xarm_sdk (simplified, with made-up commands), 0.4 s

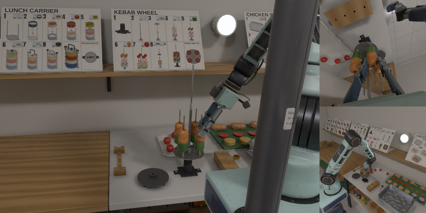R 456 43 205, 8 49 -87, -99 16 0, 35. Base. Camera -401 375 603, 93 -18 -32, -19 -98 1
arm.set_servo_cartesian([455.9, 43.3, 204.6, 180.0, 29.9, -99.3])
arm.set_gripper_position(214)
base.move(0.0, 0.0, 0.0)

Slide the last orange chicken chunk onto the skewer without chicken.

arm.set_servo_cartesian([455.7, 43.4, 201.8, 180.1, 29.9, -99.3])
arm.set_gripper_position(195)
base.move(0.0, -0.1, 0.0)
